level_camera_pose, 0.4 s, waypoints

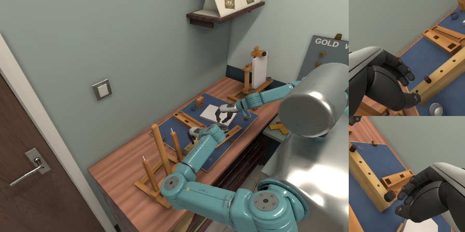R 223 774 876, -19 97 12, -88 -22 42, 8, tips 15 35 125, 24 58 125, 6 58 125. L 68 776 723, -3 98 20, 66 17 -73, 24, tips 15 -27 124, 24 -66 125, 7 -67 125. Base. Camera 1696, -4 64 77, 100 6 0
R556693469481597512412478542008t500500500i500500500m500500500 L517694431497598520566517427024t500500500i500500500m500500500 B500500500

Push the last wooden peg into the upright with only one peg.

Ri500500501 L514699443500600502579502438024
